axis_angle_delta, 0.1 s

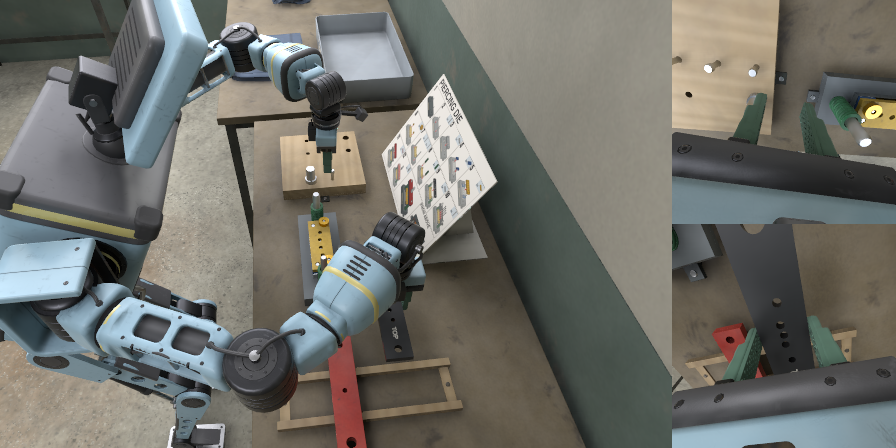R 602 -206 935, 0 0 -100, 100 -1 0, 52. L 520 215 960, 0 0 -100, -13 -99 0, 39. Base. Camera 446 -709 1757, 7 66 -75, 99 -11 -1

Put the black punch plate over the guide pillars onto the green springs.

right position: -2.8 5.1 2.2; rotation: 0.75 0.09 0.65 0.3; gripper: 4.2
left position: 1.2 3.5 -2.3; rotation: 0.02 -0.03 1.00 6.0
base: 0.0 0.0 0.0
